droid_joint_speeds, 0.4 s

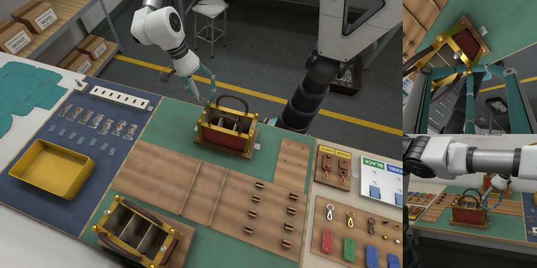R joints 39 95 -55 114 -69 69 -18, 334 -328 133, -6 40 -91, -87 -47 -15, 12, tips 0 -14 199, 10 6 198, -11 7 199. Torso joints 382. Base. Camera 773 -84 740, -44 -28 -86, -49 87 -4

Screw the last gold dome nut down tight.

[-0.09, 0.01, 0.06, -0.01, 0.03, -0.02, 2.06, 1.00, 0.000, 0.000, 0.000, 0.002, 0.000, 0.001, 0.002, -0.002, 0.000, 0.001, 0.000, 0.000, 0.000]
